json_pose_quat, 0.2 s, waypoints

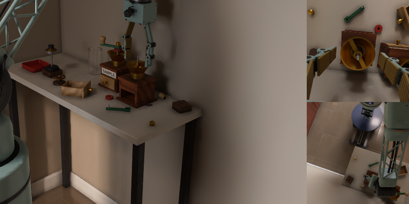R 868 283 192, -1 0 -100, 5 100 0, 118. Camera -375 -959 778, 67 62 -41, 69 -72 5
{"arm": {"position": [0.868, 0.283, 0.192], "rotation": [0.003, -0.024, -1.000, 0.000], "gripper": 0.118}}

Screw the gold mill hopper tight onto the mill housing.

{"arm": {"position": [0.868, 0.283, 0.186], "rotation": [0.003, 0.159, -0.987, 0.000]}}
